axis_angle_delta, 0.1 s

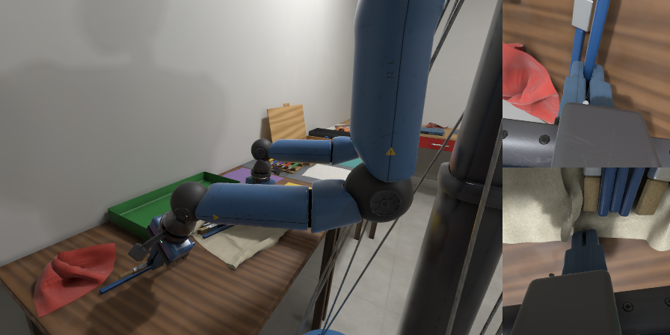R 412 -99 14, 1 -1 -100, 100 1 1, 2. L 444 309 47, 54 0 -84, -83 13 -54, 8. Base. Camera -2 626 456, 50 -80 -32, -84 -54 4

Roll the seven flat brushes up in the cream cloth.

right position: 0.0 0.0 0.0; rotation: -0.30 0.95 0.07 0.1; gripper: 0.6
left position: -0.1 1.0 -1.1; rotation: -0.10 -0.95 0.28 2.2; gripper: 0.0
base: 0.0 0.0 0.0
